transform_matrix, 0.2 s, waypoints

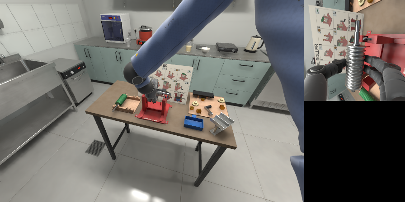R 806 4 189, 75 -17 -64, -62 16 -77, 42, tips 0 -31 176, 15 33 178, -15 33 178. Base. Head 2 39. Camera 143 1 649, 77 3 -63, 4 -100 0
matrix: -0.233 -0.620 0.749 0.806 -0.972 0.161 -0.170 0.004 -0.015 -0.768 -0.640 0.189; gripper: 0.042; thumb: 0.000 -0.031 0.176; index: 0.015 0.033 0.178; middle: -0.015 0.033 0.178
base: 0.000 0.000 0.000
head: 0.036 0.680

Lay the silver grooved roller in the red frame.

matrix: -0.231 -0.621 0.749 0.807 -0.973 0.161 -0.167 0.003 -0.017 -0.767 -0.641 0.171; gripper: 0.027; thumb: 0.000 -0.007 0.167; index: 0.015 0.010 0.171; middle: -0.015 0.010 0.171
